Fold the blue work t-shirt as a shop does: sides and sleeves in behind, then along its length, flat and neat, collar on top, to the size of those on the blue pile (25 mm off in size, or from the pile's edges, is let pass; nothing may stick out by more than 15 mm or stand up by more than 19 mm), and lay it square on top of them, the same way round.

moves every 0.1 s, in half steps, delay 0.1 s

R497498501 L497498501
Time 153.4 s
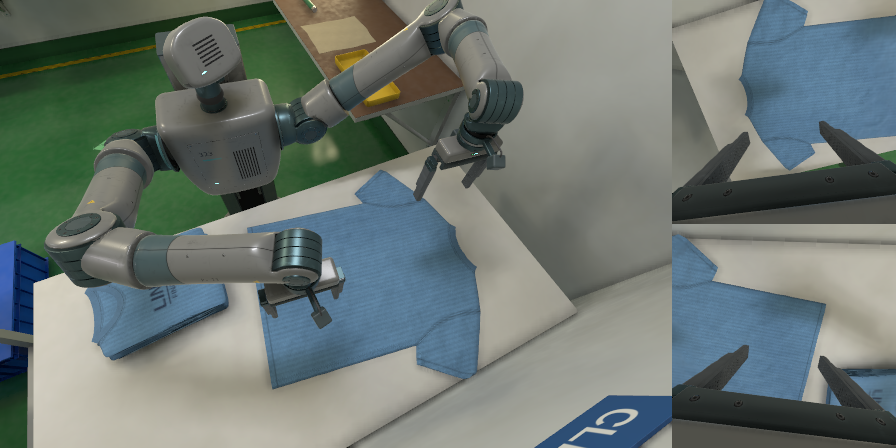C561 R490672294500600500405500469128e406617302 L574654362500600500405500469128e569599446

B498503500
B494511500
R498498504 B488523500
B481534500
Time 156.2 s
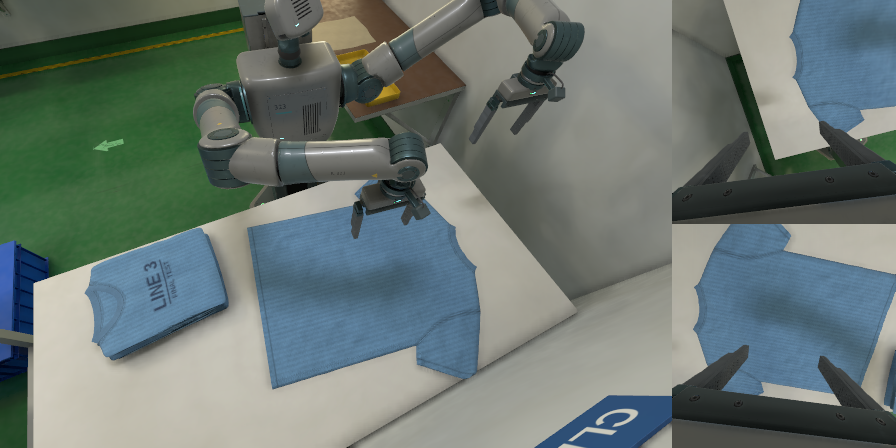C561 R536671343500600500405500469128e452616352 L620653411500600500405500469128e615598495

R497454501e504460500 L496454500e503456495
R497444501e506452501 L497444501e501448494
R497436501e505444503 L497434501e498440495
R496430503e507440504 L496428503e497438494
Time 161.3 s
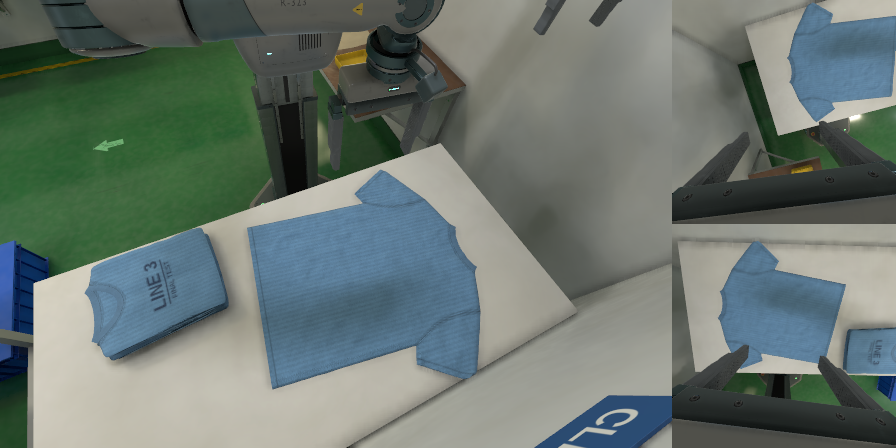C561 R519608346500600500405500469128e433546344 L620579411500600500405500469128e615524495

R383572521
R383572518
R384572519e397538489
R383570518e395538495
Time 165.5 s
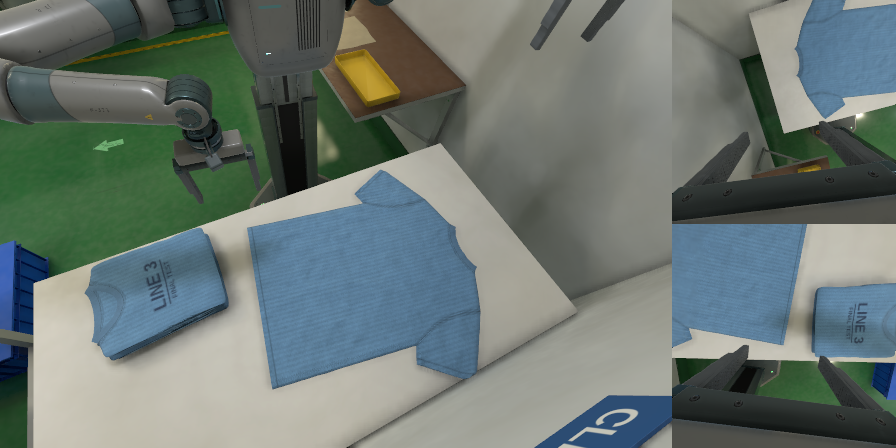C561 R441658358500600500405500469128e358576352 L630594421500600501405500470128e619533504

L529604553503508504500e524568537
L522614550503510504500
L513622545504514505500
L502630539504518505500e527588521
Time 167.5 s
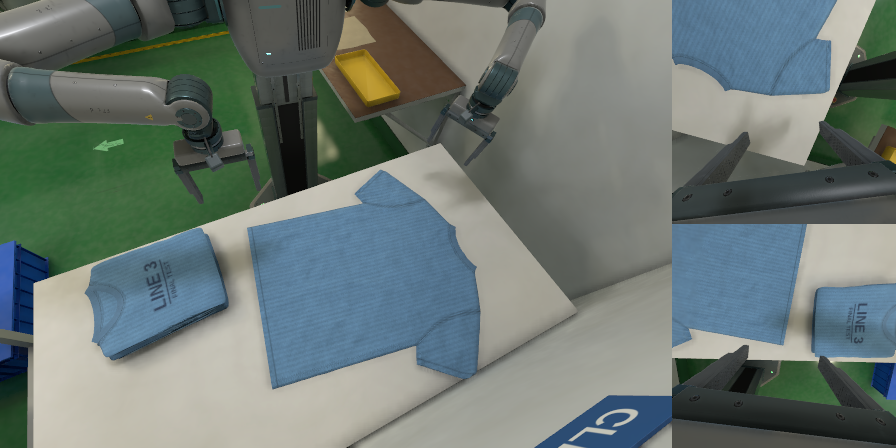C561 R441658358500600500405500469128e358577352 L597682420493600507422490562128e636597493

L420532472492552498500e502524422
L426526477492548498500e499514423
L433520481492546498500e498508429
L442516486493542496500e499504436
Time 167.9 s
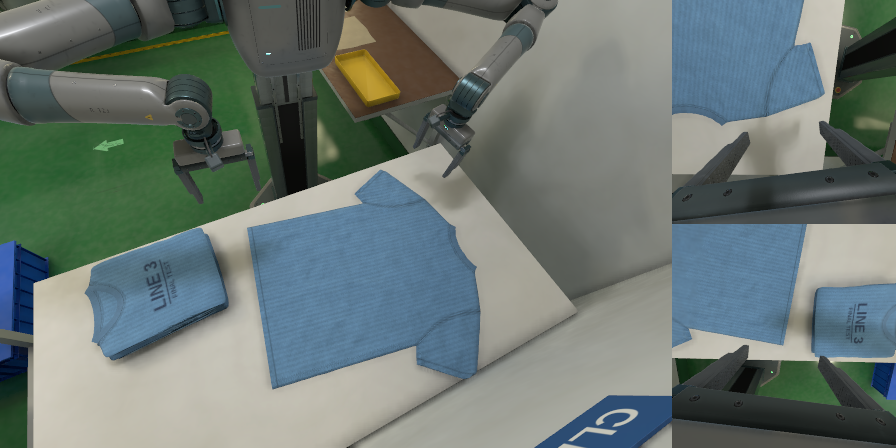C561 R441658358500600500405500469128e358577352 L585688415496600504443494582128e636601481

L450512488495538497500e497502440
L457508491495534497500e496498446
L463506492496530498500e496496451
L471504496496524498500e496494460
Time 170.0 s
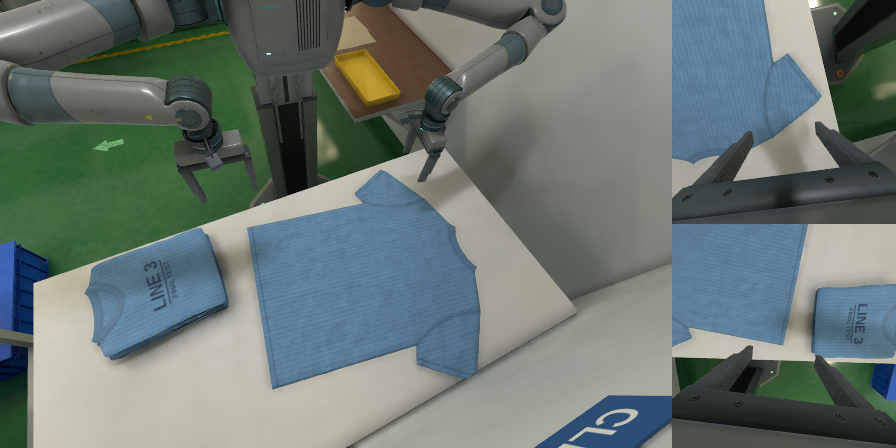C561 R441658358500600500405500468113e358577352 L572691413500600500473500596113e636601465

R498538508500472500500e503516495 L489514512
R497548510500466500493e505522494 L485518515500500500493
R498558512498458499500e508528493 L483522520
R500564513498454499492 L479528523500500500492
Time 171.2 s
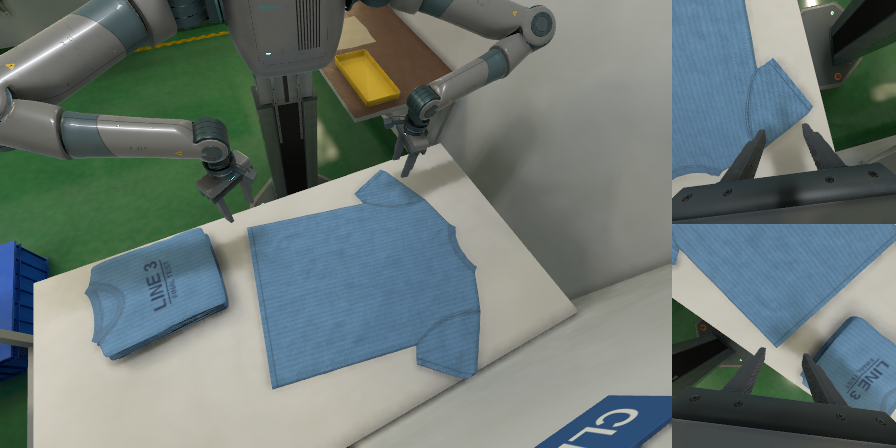C561 R441685362500600500444500417067e362592350 L565704421500600500473500596067e634610463

R498570508500452500500 L479536523500500500500
R498570508500452500493 L479538523500500500493
R497570510500450500500 L479538523
R497570510498450499496 L479540523500500500496
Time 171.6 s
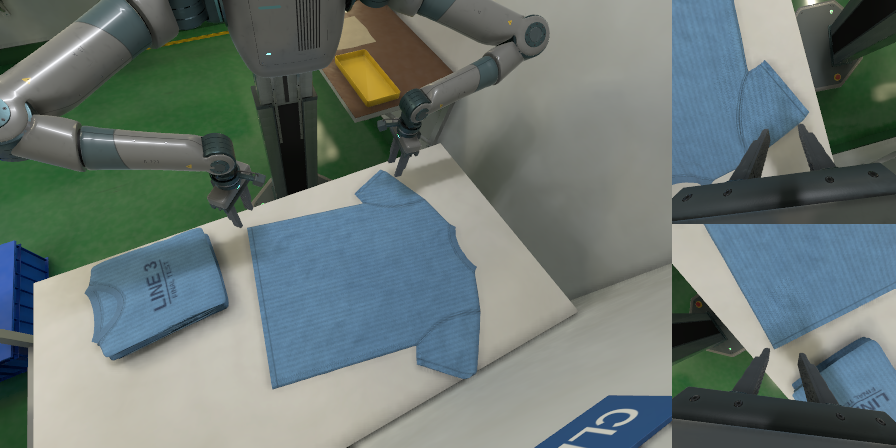C561 R441697364500600500468500405052e365597348 L561710425500600500473500596052e633615462

R498570508498452499500 L482540522
R499570506498452499500 L483540520
R499570506500452500500 L484540519
R499568506500454500500 L485540517e490524488
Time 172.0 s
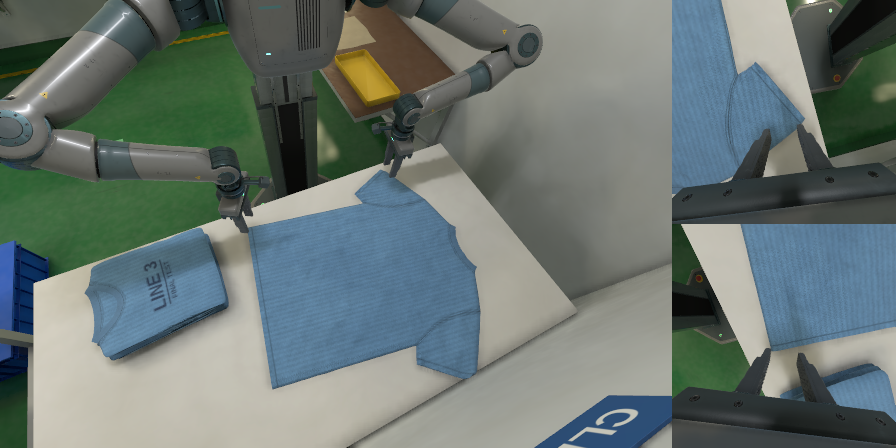C561 R441708365500600500494500400048e367602347 L558716428500600500473500596048e631620461

R499566506500460500500 L488538514
R500562504500466500500e509544505 L490532511
R500552504501474498500e504544509 L494526508
R499542502501480498500e502538510 L495522506
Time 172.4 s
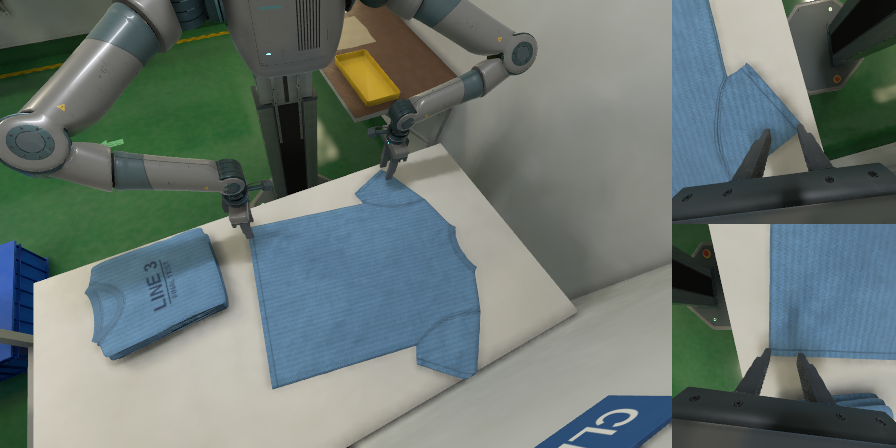C561 R441719365500600500518500402048e371608347 L557722430500600500473500596048e629623460

R497530501498488499500e504524505 L495516504
R499520502e504512500 L499510502
R499510502
hold
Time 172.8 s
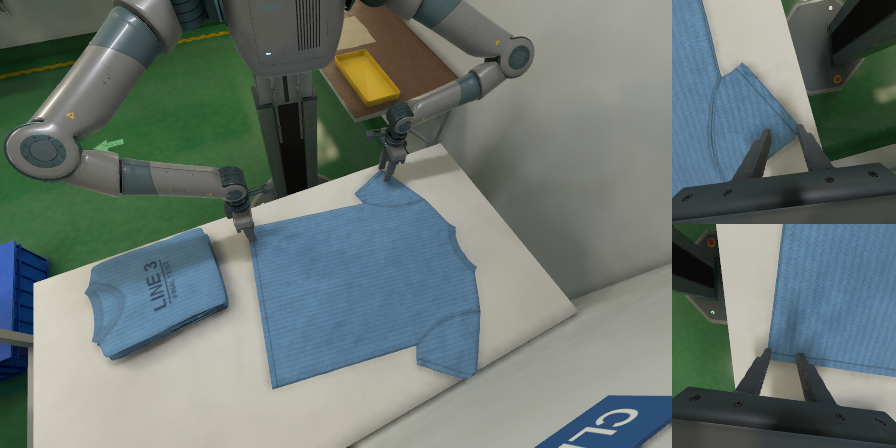C561 R441725365500600500527500404048e371613348 L556726431500600500473500596048e629625459

L499500502
R499500502
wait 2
R499502502 L499502502
R501504503 L499504502
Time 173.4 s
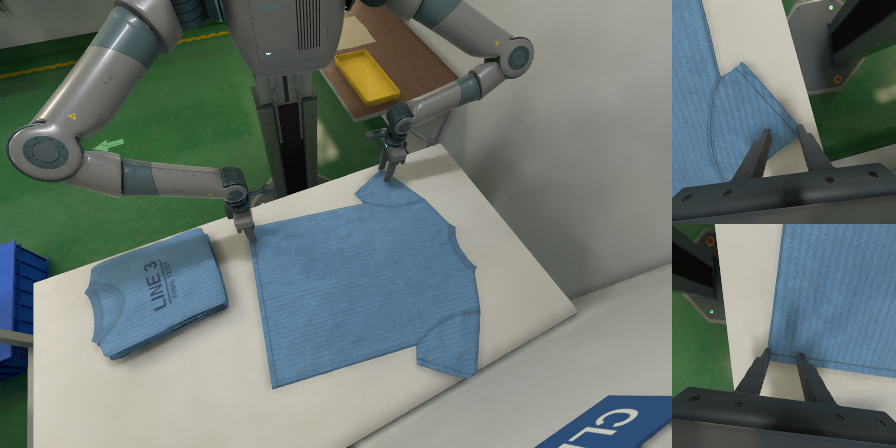C561 R441726365500600500527500404048e371613348 L556726431500600500473500596048e629625459

R502508501 L499508502
R504512502 L499510502
R504514502 L499512502
R505514503 L499514502
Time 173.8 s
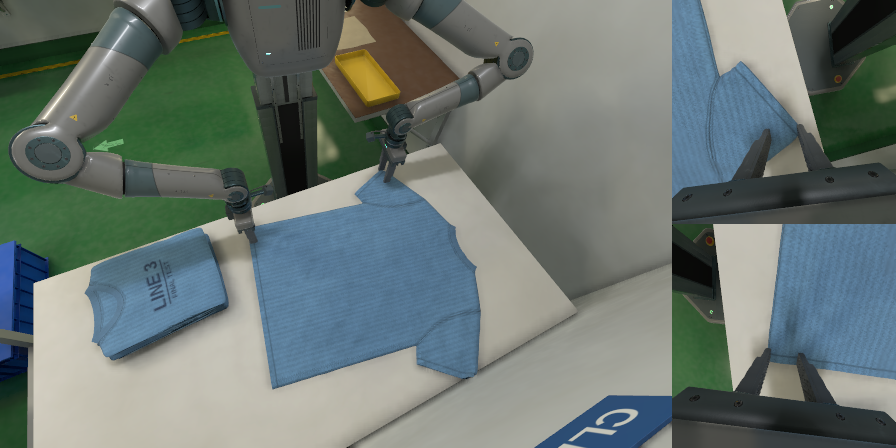C561 R441727365500600500527500404048e372614348 L556727431500600500473500596048e628626459

R504512502 L499512502
R504510502 L499510502
hold
hold
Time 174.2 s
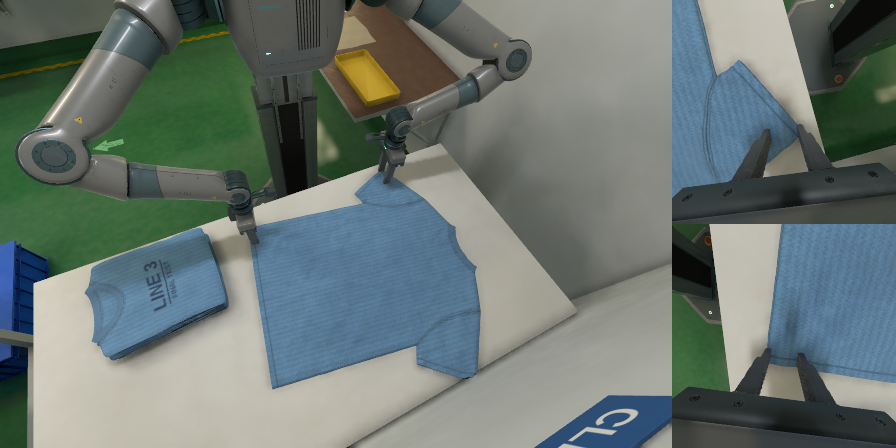C561 R442729366500600500527500404048e373616348 L556729431500600500473500596048e628627459

hold
R499504502501500498493 L499504502500500500493
R499502502501500498490 L499502502500500500490
hold
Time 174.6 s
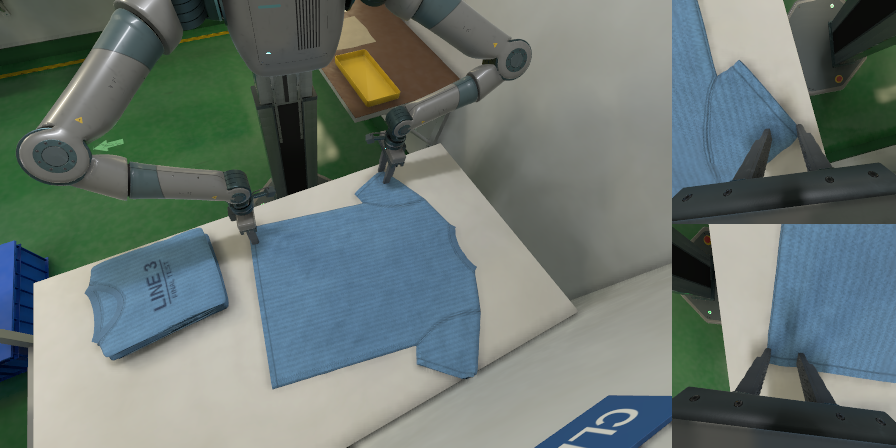C561 R442729365500600499527499404042e373616348 L556729431500600500473500596042e628627459

R498502504502500501492 L499502502500500500492
hold
hold
hold
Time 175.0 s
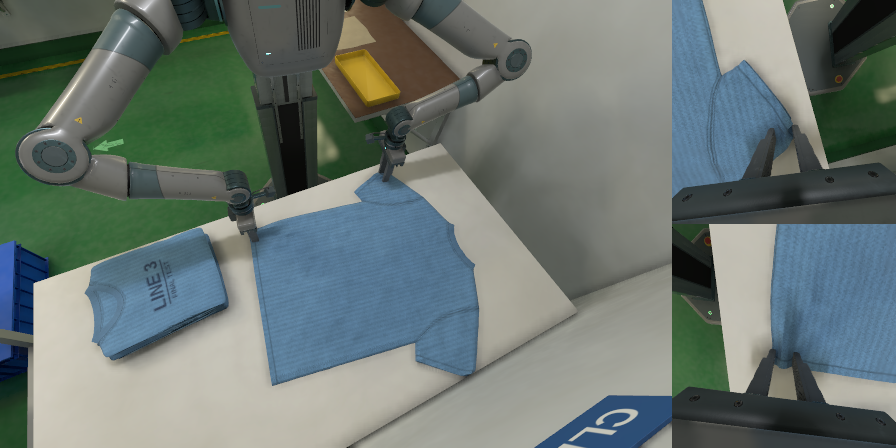C561 R442729365500600500527500404031e373616348 L556729431500600500473500596031e628627459

R497504501500500500496 L500502500500500500496
hold
R496504503500500500494 L502502501500500500493
hold
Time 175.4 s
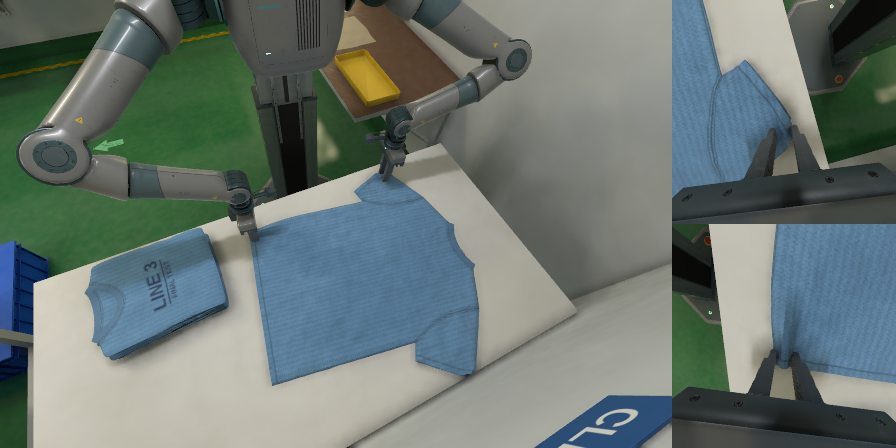C561 R442729365500600500527500404027e373616348 L556729431500600500473500596028e628627459

R496502503500500500495 L501502503501500498496
hold
R498504504502500501493 L499502502501500498492
hold
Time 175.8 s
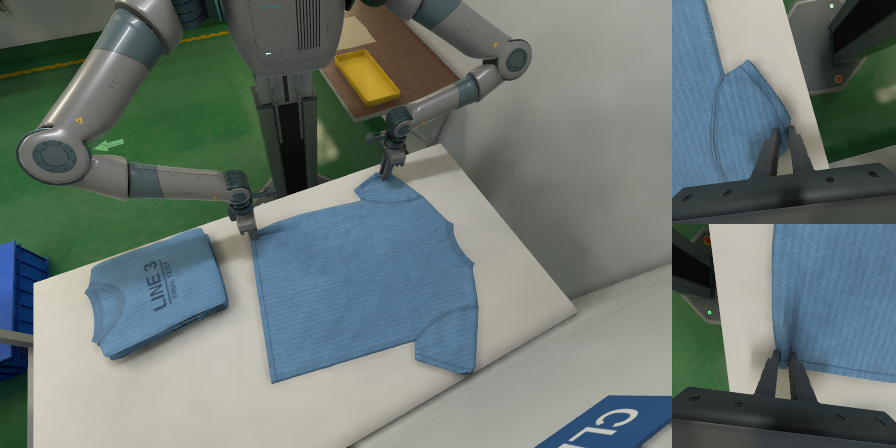C561 R442729365500600499527499404017e373616348 L556729431500600500474500596018e628627459

hold
hold
R496504503501500498500
R496504503501500498495 L499502502500500500497
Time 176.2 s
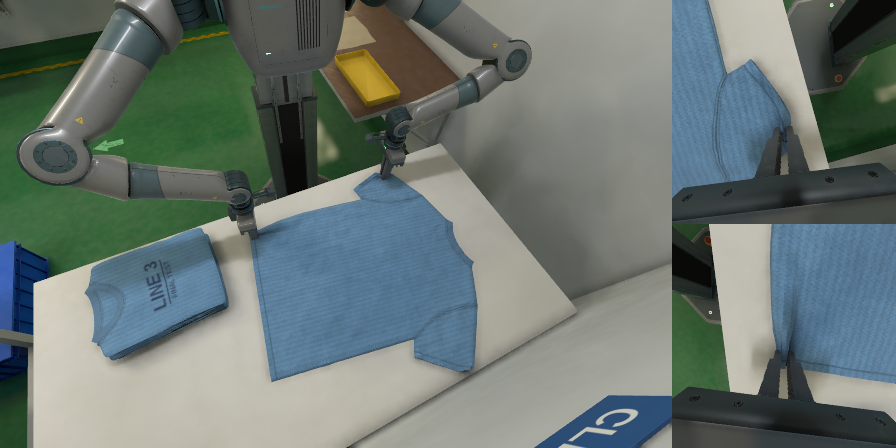C561 R442729365500600500527500404011e374616348 L556729431500600500474500596010e628627459

hold
R497504501500500500503
hold
R497504501500500500495
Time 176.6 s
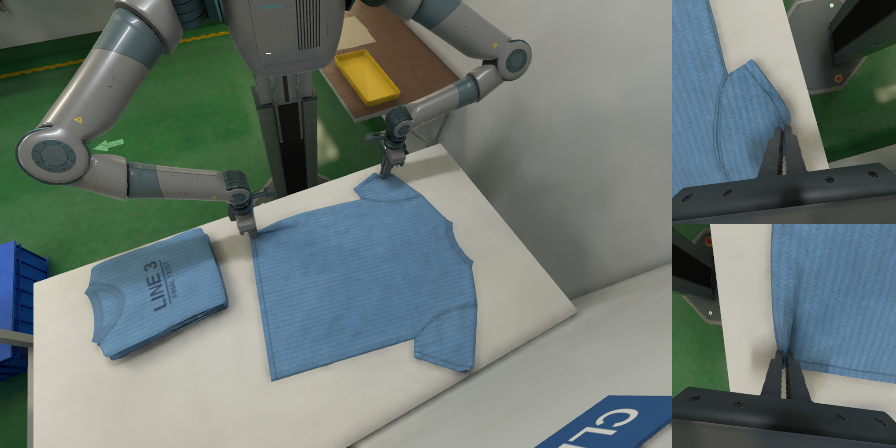C561 R442729366500600500527500404007e373616348 L556729431500600500474500596006e628627459

hold
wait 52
R498502504502500501500 L498500504
R496500507 L499498506502500501500
R494496515504500502500 L495494513504500502500
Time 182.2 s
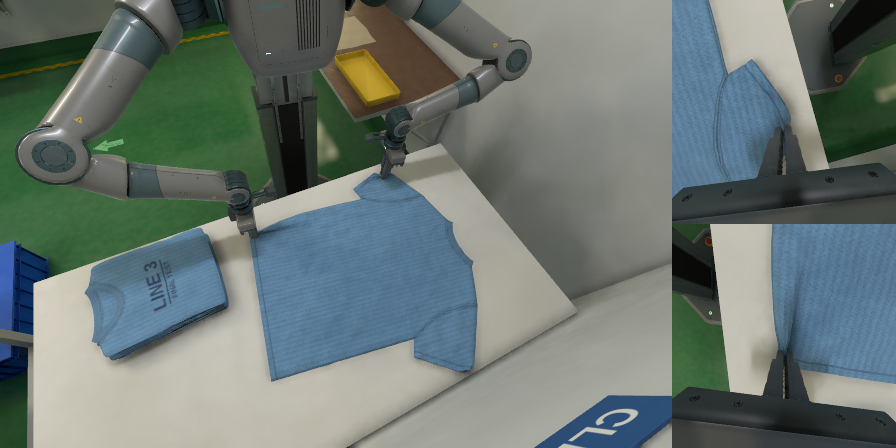C561 R442729366500600500527500404004e373616348 L556729431500600500474500596006e628627459

R491492522506500501500 L493492521506500501500
R489488530508500502500 L491488531508500502500
R489488535510500503500 L490488536510500503500
R489488539510500503500 L489488539510500503500
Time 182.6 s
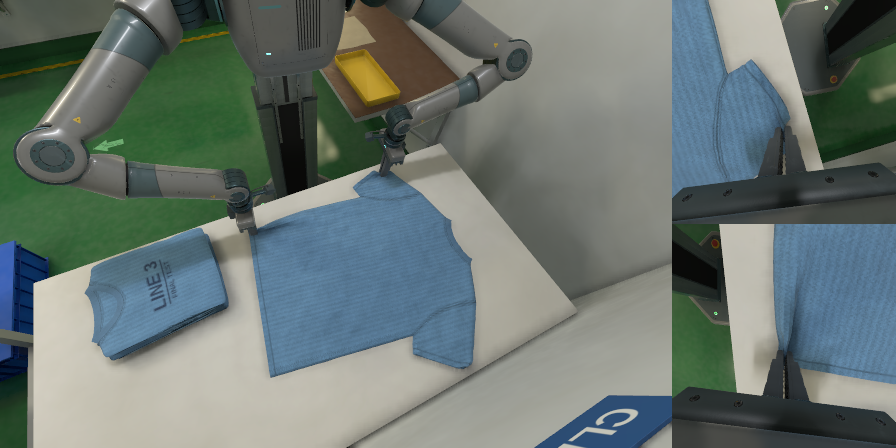C561 R441728369499600503527503404004e372615348 L555728434499600503474497596006e628627459

R489490539510500503500 L489490539510500503500
R489492539510500503500 L488492541510500503500
R488494541512500504500 L488494541510500503495
R487494543512500504500 L488494541510500503500
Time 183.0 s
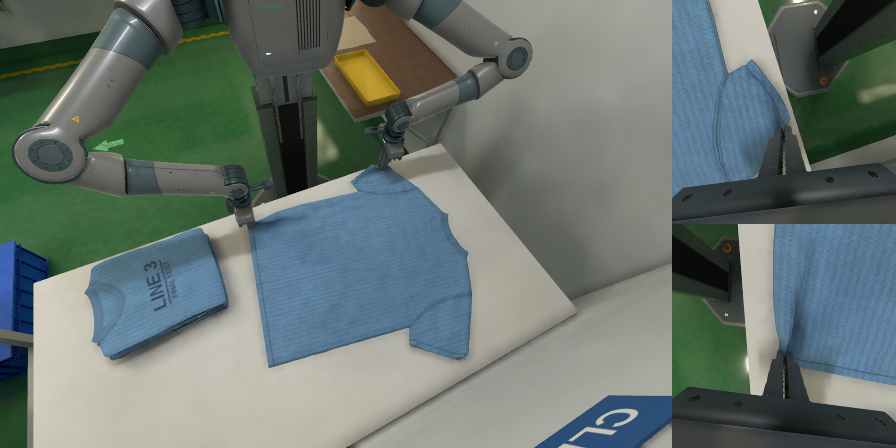C561 R440726375498600508527509404004e372615348 L554726440498600509474491596005e628626461

R488494541512500504500e504498497 L488494541510500503500
R489496539510500503500e504498497 L489496539510500503500
R490496533508500502500 L489496535510500503500
R493498526506500501500 L491498527
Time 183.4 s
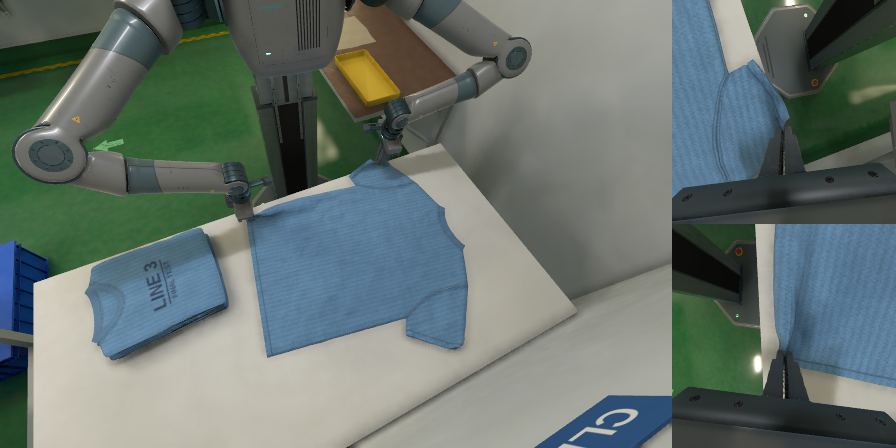C561 R438726381496599515527515405004e372615348 L552726447496599514474485595004e629627462

R494498520506500501500 L494498520506500501500
hold
R496498507502500501500
hold
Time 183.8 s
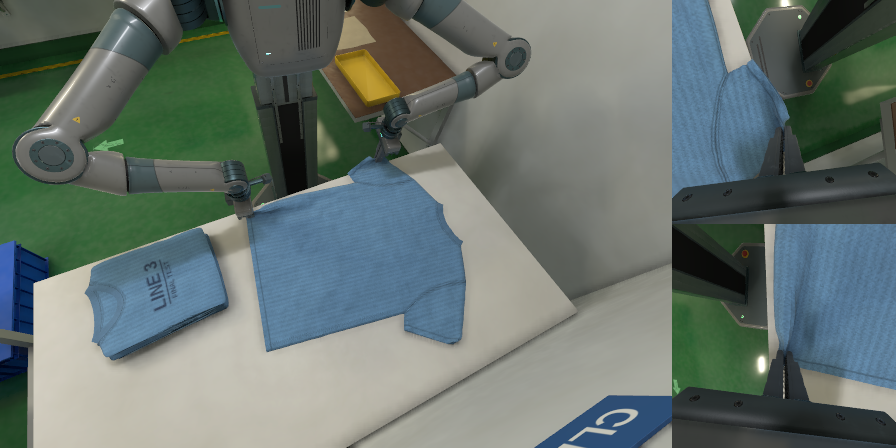C561 R437726384496598517527518405004e372615348 L551726449495598517474483595004e628627462

R499498502
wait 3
L497496501
L497492501
R499496502502500501500 L498486499502500501500
R500494500504500500500 L501478498505500503500
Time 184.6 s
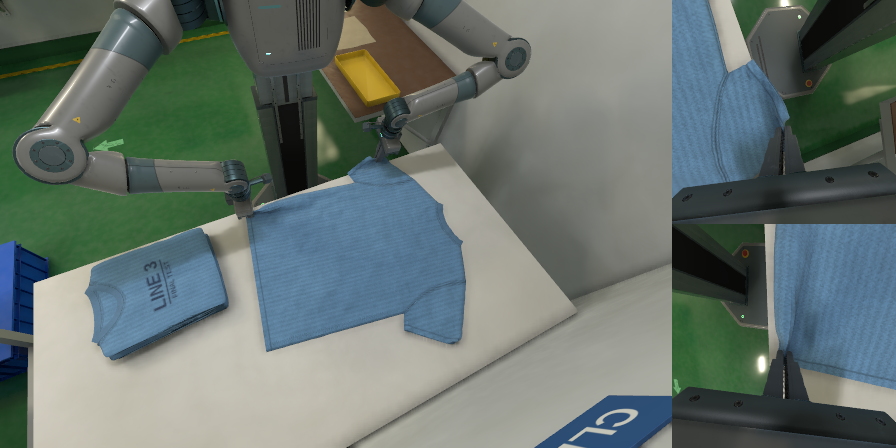C561 R437726384495598517526518405004e372615348 L551725449495598517474482595004e628627462

R500490500506500501500 L502468496508500502500
R501488498508500502500 L501460494510500503500
R499486497510500503500 L502450488510500503500
R499486497512500504500 L505444482512500504500
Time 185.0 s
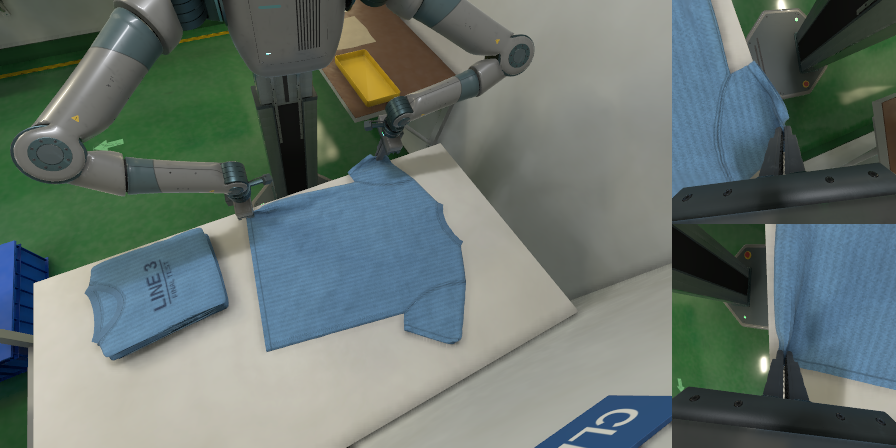C561 R437724383495598519526520406004e372614348 L551721448494598520474479594004e629624461

R500484496513500505500 L507436474514500503500e509456466
R502482492513500505500 L509432469516500504500
R502482488513500505500 L511430458516500504500
R503482486513500505500 L511432452516500504500
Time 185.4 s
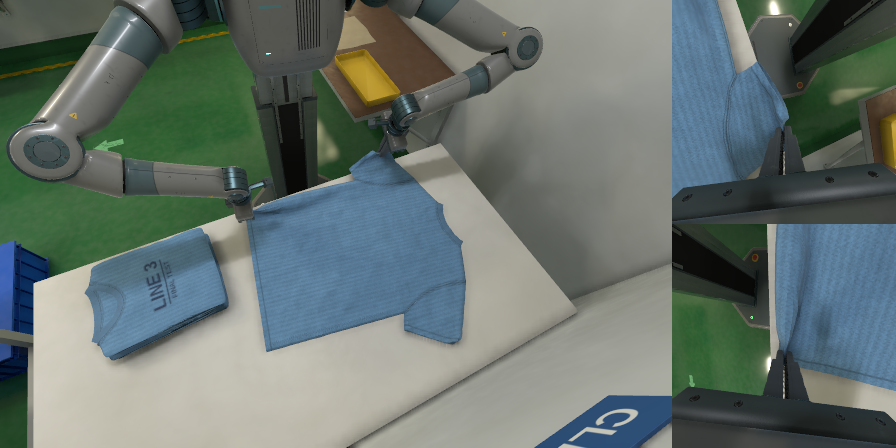C561 R438722382492596527526528408004e374611346 L553711443492596528475471592004e631616456

R503482486514500503500 L513434444516500504500
R504482484514500503500 L515438440516500504500
R504484484514500503500 L518442435513500505500
R505486482513500505500 L518446431513500505500
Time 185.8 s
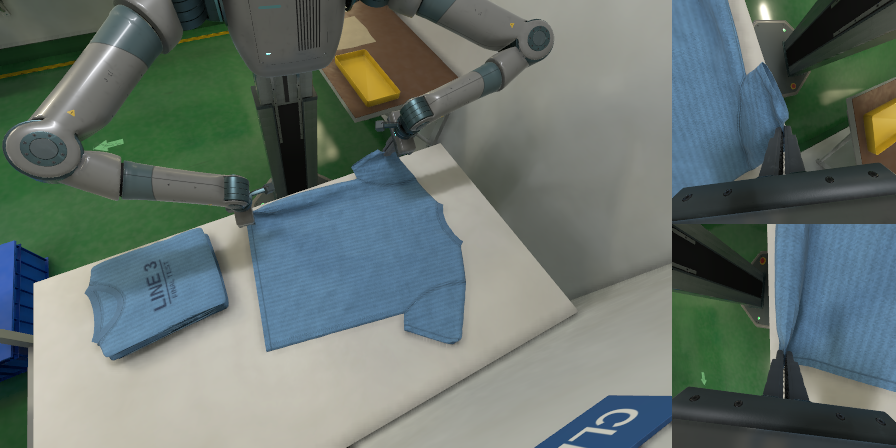C561 R438720380491594533525534410004e375609345 L555702436490593535475464590004e631612452

R506488480513500505500 L521452425512500504500
R507488479513500505500 L521458421512500502500
R505490478512500504500 L523466417512500502500
R505490478512500502500e521496490 L524472415512500504500e480484442
